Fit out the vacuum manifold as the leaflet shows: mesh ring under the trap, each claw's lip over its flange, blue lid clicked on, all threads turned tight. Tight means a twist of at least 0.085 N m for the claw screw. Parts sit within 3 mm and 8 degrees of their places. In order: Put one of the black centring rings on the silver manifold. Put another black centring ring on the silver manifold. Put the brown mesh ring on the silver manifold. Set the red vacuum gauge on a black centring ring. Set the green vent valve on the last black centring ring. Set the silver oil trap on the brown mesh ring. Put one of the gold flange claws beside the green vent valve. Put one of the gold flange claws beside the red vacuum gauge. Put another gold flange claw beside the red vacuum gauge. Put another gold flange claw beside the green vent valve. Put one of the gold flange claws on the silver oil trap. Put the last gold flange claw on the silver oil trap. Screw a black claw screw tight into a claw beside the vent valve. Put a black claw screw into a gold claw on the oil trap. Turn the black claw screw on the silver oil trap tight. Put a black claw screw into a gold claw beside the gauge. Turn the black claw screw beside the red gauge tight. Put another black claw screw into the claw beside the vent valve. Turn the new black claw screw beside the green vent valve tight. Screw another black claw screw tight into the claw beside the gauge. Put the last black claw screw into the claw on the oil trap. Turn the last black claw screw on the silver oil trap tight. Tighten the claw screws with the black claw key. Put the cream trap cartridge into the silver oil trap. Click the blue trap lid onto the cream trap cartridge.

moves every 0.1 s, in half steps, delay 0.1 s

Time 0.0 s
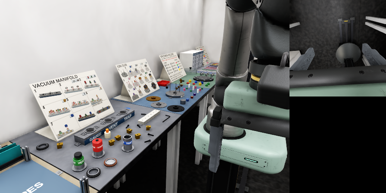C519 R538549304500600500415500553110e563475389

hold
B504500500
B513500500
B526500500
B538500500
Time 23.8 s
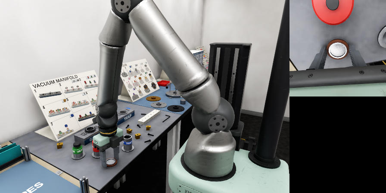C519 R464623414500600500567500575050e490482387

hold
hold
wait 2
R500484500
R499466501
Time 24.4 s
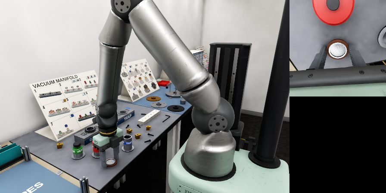C519 R464622414500600500566500575050e491481386

R500442508500502500500
R501426521
R502430548500504500500
R501448574501508499500
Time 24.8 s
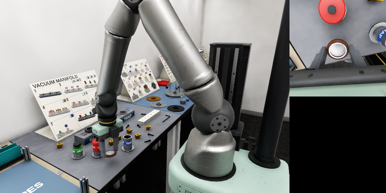C519 R464609417499600499567501574050e501474383

R500472596501508499500
R500490610500510500500
R500500616500510500500
R500500616500510500500
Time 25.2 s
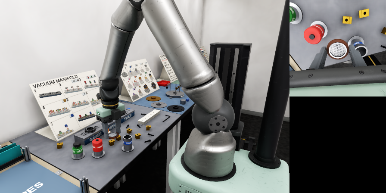C519 R464603439500600499572500569050e498477393

R501500615500510500500
R501500615500510500500
R500500613501510501500
R500500613501510501500
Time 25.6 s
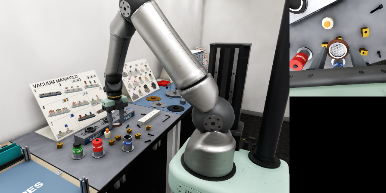C519 R464603465500600499577500563050e492485406

R500500616500510500500
R500502616500510500500
R501502615500510500500
R501500615501510501500
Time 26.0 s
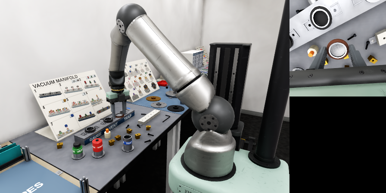C519 R464604491500600498582501557050e488496422

R502500612501510501500
R502504606500510500500
R501518585500508500500
R500532558503504500500
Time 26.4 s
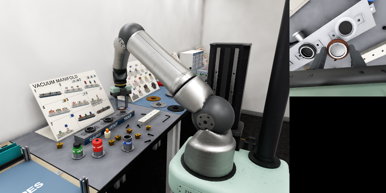C519 R465604515501600498586501551050e488510438

R499536528503502500500
R500532508
R500518503
R500506500
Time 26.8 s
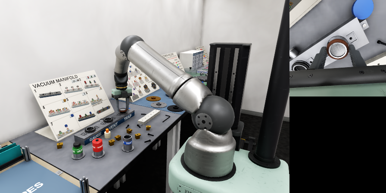C519 R465611520500600499587500549050e488516442

hold
hold
R499502499
R500504497
R501508499
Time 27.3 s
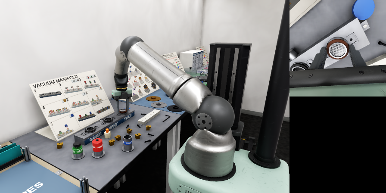C519 R465612520500600499587500549050e487516442

R500508500
hold
hold
R500498500
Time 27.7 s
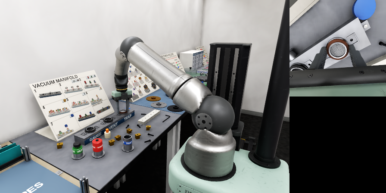C519 R465613520500600499587500549050e487516442

R500492500
R500492500
R500496500
hold
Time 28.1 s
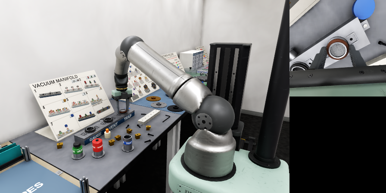C519 R465612520500600499587500550050e488516442

hold
R500502500506500503500
R499504501511500506500
R500506500
R501508501
